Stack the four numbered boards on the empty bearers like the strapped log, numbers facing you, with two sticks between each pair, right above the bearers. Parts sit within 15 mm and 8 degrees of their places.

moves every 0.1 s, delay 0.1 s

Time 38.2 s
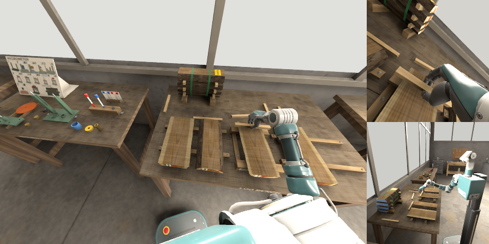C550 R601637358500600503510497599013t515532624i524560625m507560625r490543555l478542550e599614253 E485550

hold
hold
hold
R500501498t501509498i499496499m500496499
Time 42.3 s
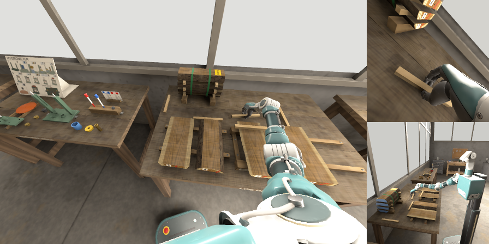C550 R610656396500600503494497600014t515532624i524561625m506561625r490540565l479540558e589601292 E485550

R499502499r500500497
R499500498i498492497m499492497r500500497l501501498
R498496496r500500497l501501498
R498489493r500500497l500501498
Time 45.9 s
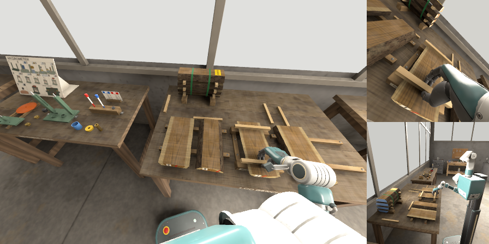C550 R597639305500600503507497600018t515530624i523563625m506563624r490543556l478542551e583617202 E485550

R499497500t500490501r500498506l500498505
R499494500t500495500r500499504l500499504
R499490500t500500499r500499507
R499486500t500502500i500501500m500501500l501499503
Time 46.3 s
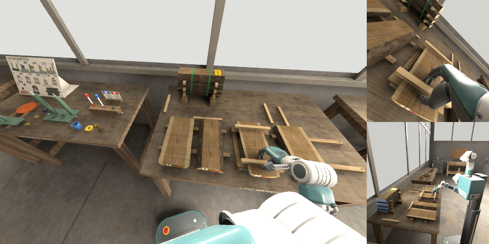C550 R597638305500600504507496600036t515520625i523571626m506571625r490541561l478540555e584617202 E485550

R499487500r500499503
R499490500r500500501l501499503
R499492499r500500501
R499492500
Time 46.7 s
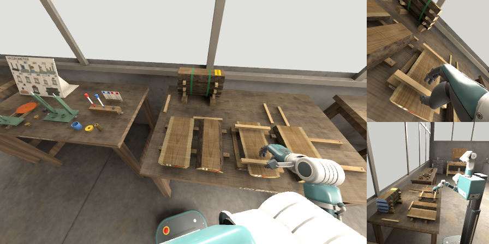C550 R597633305500600504507496600035t515521624i523572626m506572625r490540565l479539558e586616203 E485550

R499492500l500501501
R499493500
hold
hold
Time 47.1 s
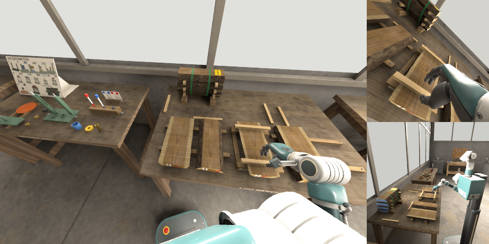C550 R597630305500600503507496600035t515522625i523572626m506572625r490540566l479539560e588615204 E485550

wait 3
R499500501
hold
R498500501
hold
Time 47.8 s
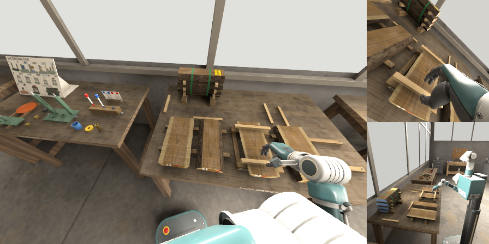C550 R597630305500600503507497600035t515522625i523572626m506572625r490540566l479539560e588615204 E485550

R499500500
hold
B500505497
B500514492
B500525487
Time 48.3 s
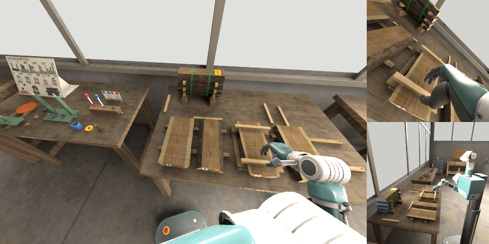C550 R597630305500600503507497600035t515522624i523572626m506572625r490540566l479539560e587615204 E485550

B500535482
B501544477
B502551473
B502557470
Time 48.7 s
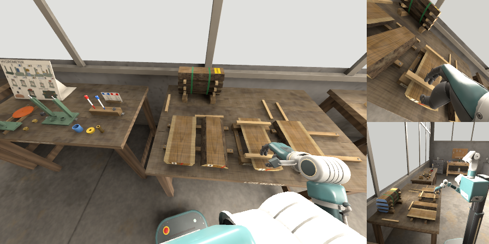C550 R596630305500600504507496600035t515522624i523572626m506572625r490540566l479539560e587615204 E485550

B502562467
B502565465
B502567464
B502567464
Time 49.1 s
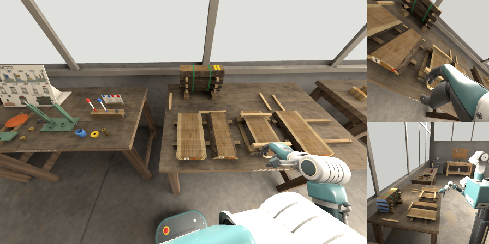C550 R597630305500600504507496600035t515522624i523572626m506572625r490540566l479539560e588615204 E485550

B502566465
B503563466
B502559468
B502553471
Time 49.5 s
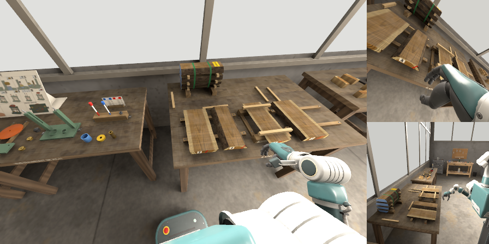C550 R597630305500600504507496600035t515522624i523572626m506572625r490540566l479539560e588615205 E485550

B501546475
B501539480
B500530484
B500520489
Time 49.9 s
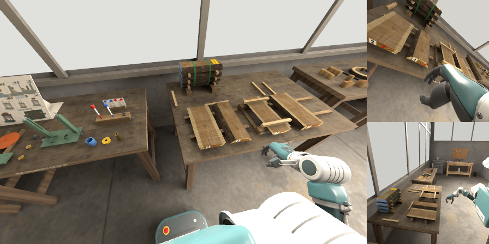C550 R598630305500600504507496600035t515522624i523572626m506572625r490540566l479539560e589615205 E485550

B500510495
hold
hold
hold
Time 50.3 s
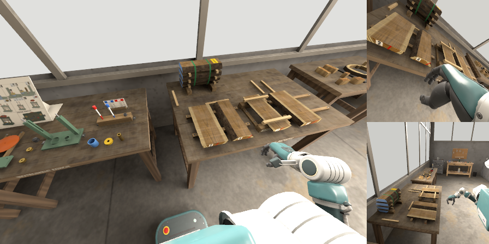C550 R598630305500600504507496600035t515522624i523572626m506572625r490540566l479539560e589615205 E485550

hold
hold
hold
hold
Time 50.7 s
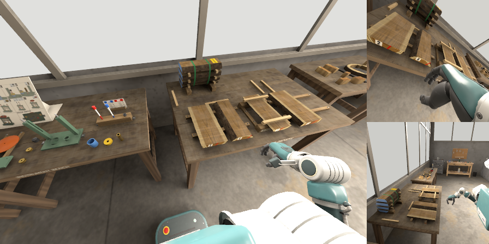C550 R597630305500600504507496600035t515522624i523572626m506572625r490540566l479539560e588615204 E485550

R499500501
R495501504502501500500t500494500i500506500m500506500
R491503508505502500500t500489500i500512500m500511500
R485506514508504499500t500484500i500516500m500515500
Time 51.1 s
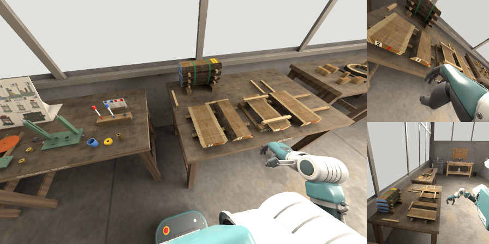C550 R596630306500600506508494600042t515518625i523575626m506576625r490540566l479539560e587616205 E485550

R479508521511506499500t500483500i500517500m500517500
R474510526514508499500t500486500i500513500m500514500e467518503
R471511528516508499500e472511497
R469510526518506498500e476507493
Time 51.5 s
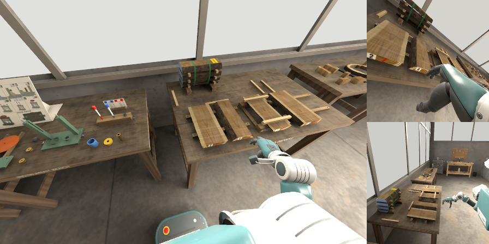C550 R587634316502597523518477596082t515499625i523595626m507595625r490540566l479539560e576623205 E485550

R469509523519504498500e474506492
R470507519519502497500e473504491
R471505516519500496500e475501490
R472503511518498496500e478499489
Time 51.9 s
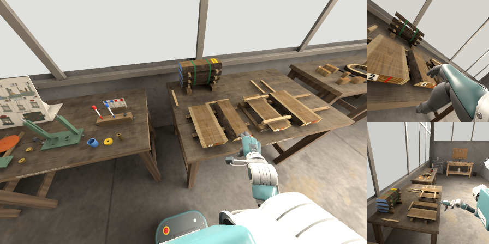C550 R574637326507587548521451585085t515497625i523597626m507597625r490540566l479539560e565625202 E485550

R473501507518496497500e476499489
R476499503518493497500e479497489
R478498499517492497500
R481497496516491498500
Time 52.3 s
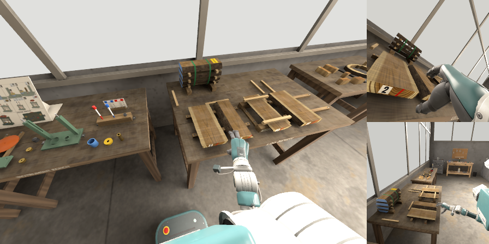C550 R564637330507571570513430570085t515497625i523597626m507597625r490540566l479539560e554625197 E485550

R482495494516489498500
R484494491515488499500
R486493488515487499500
R487493487514487499500e533488495
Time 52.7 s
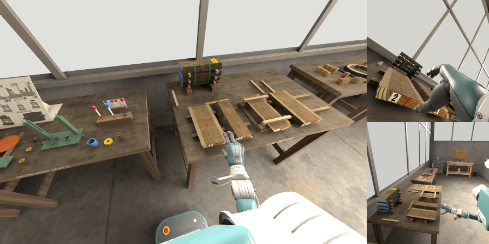C550 R556634327496553585502415553085t515497625i523597626m507597625r490540566l479539560e558621193 E485550

R488495488514487500500e531490499
R490501491515489501500
R491508494515491501500
R494514497515495501500e506510516
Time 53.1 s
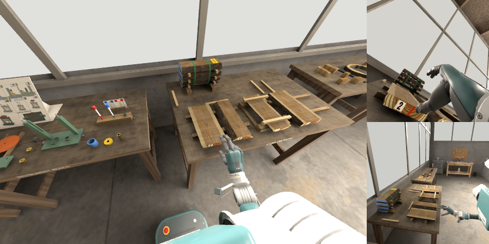C550 R551633322480533592494406532085t515497625i523597626m507597625r490540566l479539560e568618192 E485550

R497517500513497502500e506511519
R498515501510499502500e505509518
R498510501507500501500e504506513
R498505501
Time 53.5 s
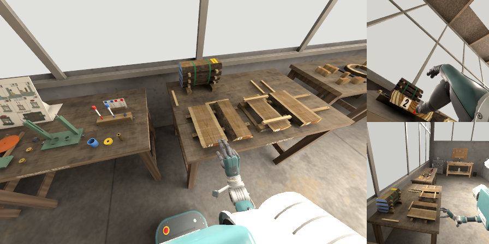C550 R550639322476515596496401515085t515497625i523597626m507597625r490540566l479539560e570622199 E485550

hold
R499500500
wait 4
R500500501
hold
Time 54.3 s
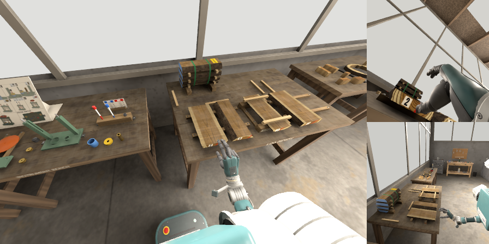C550 R550639322476514596496401514085t515497625i523597626m507597625r490540566l479539560e571623201 E485550

hold
hold
R499504503
R498508508e506504511
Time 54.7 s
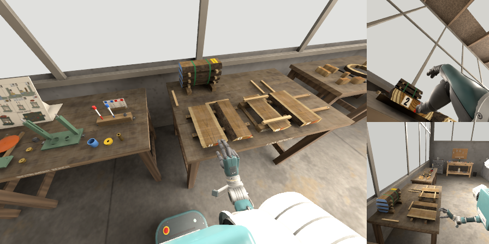C550 R550639323477514596496401514085t515497625i523597626m507597625r490540566l479539560e571623201 E485550

R498511514e509506518
R498512518e505508521
R497509519
R496505518
